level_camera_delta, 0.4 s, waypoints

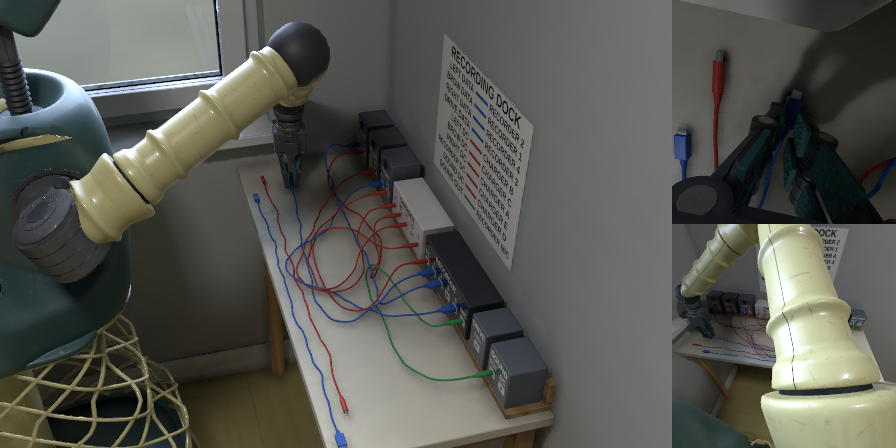R -116 1117 1751, 0 100 0, 99 0 16, 11. Base. Camera 1904, 0 59 81, 100 0 0

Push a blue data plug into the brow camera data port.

R509451502500526500495 B500500500
